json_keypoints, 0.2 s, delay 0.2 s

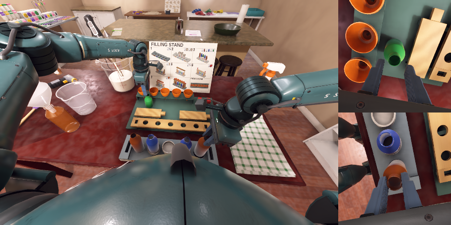R 300 -109 157, 1 22 -98, 100 -1 1, 22. L 578 172 125, 0 -1 -100, -100 0 0, 34. Base. Head 5 50. Camera 106 7 514, 64 6 -76, 9 -100 0
{"right": {"points": [298.5, -134.7, 273.9, 278.3, -108.6, 156.6, 320.7, -108.9, 156.9]}, "left": {"points": [578.2, 173.2, 245.4, 550.9, 172.4, 125.4, 605.3, 172.5, 125.3]}, "base": [0.0, 0.0, 0.000], "head": [0.087, 0.868]}

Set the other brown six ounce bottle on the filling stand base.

{"right": {"points": [297.1, -136.4, 270.3, 278.8, -110.3, 153.0, 317.4, -110.5, 153.3]}, "left": {"points": [578.1, 173.1, 245.4, 550.8, 172.2, 125.4, 605.2, 172.3, 125.4]}, "base": [0.0, 0.1, 0.000]}
